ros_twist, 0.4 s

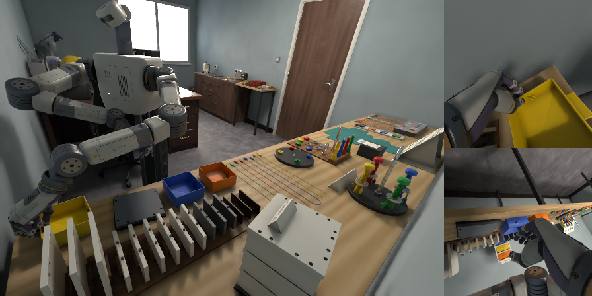R 341 239 910, 73 68 1, -48 52 -71, 27, tips 15 26 125, 21 67 125, 4 68 125, -12 69 122, -28 71 109. L 706 188 829, 0 0 -100, -86 51 0, 0, tips 16 -40 124, 24 -52 125, 7 -52 125, -10 -42 56, -22 -42 51. Base. Camera 956 738 1314, -87 -21 -44, -27 96 8

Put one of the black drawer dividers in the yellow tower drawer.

right_twist: {linear: {x: 0.000, y: 0.000, z: 0.000}, angular: {x: 0.00, y: 0.00, z: 0.00}}
right_gripper: {position: 0.027}
right_thumb: {thumb_x: 0.000, thumb_y: 0.000, thumb_z: 0.000}
right_index: {index_x: 0.000, index_y: 0.000, index_z: 0.000}
right_middle: {middle_x: 0.000, middle_y: 0.000, middle_z: 0.000}
right_ring: {ring_x: 0.000, ring_y: 0.000, ring_z: 0.000}
right_little: {little_x: 0.000, little_y: 0.000, little_z: 0.000}
left_twist: {linear: {x: -0.004, y: -0.012, z: -0.004}, angular: {x: -0.02, y: 0.00, z: -0.19}}
left_gripper: {position: 0.000}
left_thumb: {thumb_x: 0.000, thumb_y: 0.000, thumb_z: 0.000}
left_index: {index_x: 0.000, index_y: 0.000, index_z: 0.000}
left_middle: {middle_x: 0.000, middle_y: 0.000, middle_z: 0.000}
left_ring: {ring_x: 0.000, ring_y: 0.000, ring_z: 0.000}
left_little: {little_x: 0.000, little_y: 0.000, little_z: 0.000}
cmd_vel: {linear: {x: 0.000, y: 0.000}, angular: {z: 0.000}}
